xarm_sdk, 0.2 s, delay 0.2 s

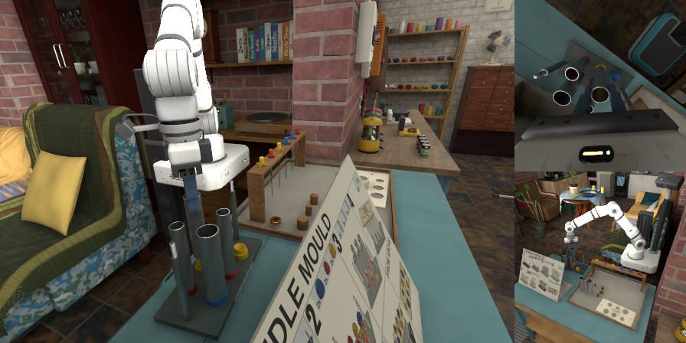R 379 -506 184, 0 0 -100, -63 78 0, 31. Base. Camera 667 -841 416, -38 84 -39, 92 40 -5
arm.set_servo_cartesian([379.5, -506.4, 184.3, 179.9, 0.2, -141.1])
arm.set_gripper_position(242)
base.move(0.0, 0.0, 0.0)

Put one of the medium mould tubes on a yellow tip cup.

arm.set_servo_cartesian([380.1, -505.4, 177.5, 180.0, 0.2, -141.1])
arm.set_gripper_position(10)
base.move(0.2, 0.0, 0.0)
